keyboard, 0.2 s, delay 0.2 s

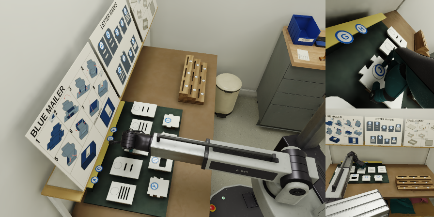R -128 1104 726, -1 100 -3, 8 3 100, 23, tips 16 19 106, 17 77 105, 7 36 87, -8 32 78, -18 32 70. Base. Camera 1139, 2 75 67, 100 -3 0

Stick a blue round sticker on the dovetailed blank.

> a1 f1 w2 e1 x1
